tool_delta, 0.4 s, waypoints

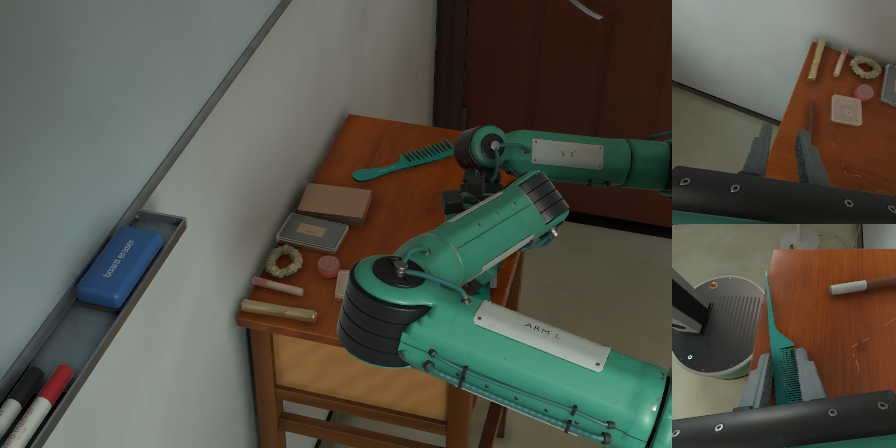R 202 1176 1323, -3 75 -66, -100 0 4, 25. L 100 1063 1186, -68 73 6, 9 0 100, 26. Camera 1191, -1 62 78, 100 2 0

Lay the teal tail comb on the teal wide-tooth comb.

R513500483500500500475 L500500500
